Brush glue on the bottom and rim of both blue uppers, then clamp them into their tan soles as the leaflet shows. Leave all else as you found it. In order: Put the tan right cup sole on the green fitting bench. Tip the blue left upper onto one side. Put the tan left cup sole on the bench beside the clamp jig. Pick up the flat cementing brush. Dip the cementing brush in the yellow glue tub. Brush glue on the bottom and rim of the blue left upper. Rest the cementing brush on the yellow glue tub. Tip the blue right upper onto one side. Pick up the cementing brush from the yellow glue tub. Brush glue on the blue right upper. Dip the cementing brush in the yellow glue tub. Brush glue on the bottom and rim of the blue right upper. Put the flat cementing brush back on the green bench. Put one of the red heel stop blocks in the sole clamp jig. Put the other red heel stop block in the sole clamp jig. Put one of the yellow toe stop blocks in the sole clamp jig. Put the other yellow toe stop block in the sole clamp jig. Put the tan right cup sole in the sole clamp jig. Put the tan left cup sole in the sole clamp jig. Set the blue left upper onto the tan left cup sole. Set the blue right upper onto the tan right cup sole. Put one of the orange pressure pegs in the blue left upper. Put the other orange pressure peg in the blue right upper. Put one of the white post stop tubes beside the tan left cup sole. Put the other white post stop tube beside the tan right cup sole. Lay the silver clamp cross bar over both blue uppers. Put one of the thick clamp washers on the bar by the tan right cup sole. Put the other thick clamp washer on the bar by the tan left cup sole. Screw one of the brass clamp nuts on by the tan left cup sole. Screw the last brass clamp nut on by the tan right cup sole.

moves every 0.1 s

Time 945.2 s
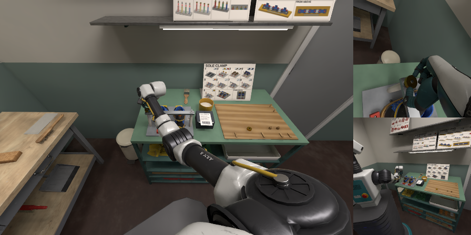C545 R452641405501600501424500565017t518525607i517568608m506545570r490542562l478541556e499602316 E470545

Rt499497500i502504500
Rt494499500i506502500
Rt489501500i511499500
Rt487503500i512496500
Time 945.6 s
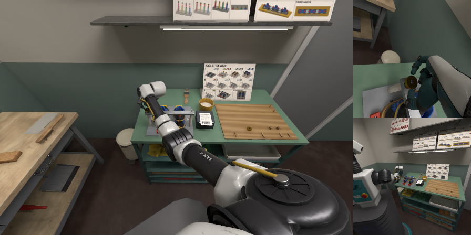C545 R452641405501600501424500565019t510524607i526571609m506545570r490542562l478541556e499602316 E470545

Rt491504500i508495500
Rt498506500i502493499
Rt503509499i496491498
Rt506510498i495490497
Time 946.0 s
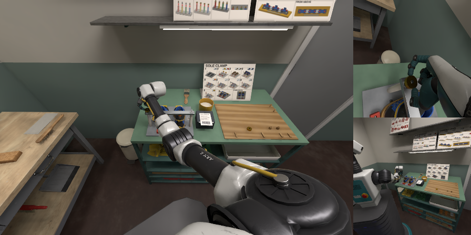C545 R452641405501600501424500565010t505529607i530564608m506545570r490542562l478541556e499602316 E470545

Rt506506498i496493497
Ri496493497
Rt507505498i494494497
Rt508505498i494494497
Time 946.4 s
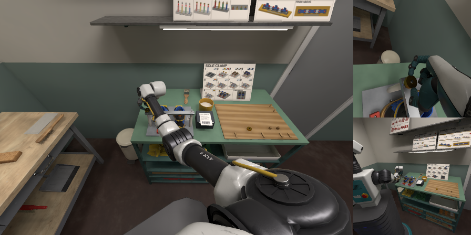C545 R452640405501600501424500565011t508529608i528565609m506545570r490542562l478541556e499602316 E470545

Rt508505497i493494496
Rt509505497i494493496
Rt508505496i494492496
Rt507506496i495492496
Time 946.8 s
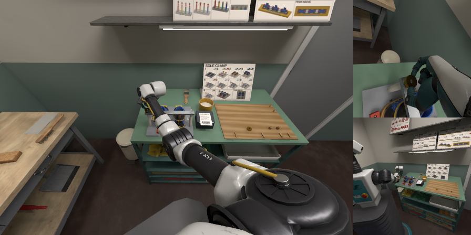C545 R452641405501600501424500565014t516527607i520567609m506545570r490542562l478541556e499601316 E470545

Rt505506496
Rt501498499i498501499
Rt501496500i500504500
Rt500496500i501505500
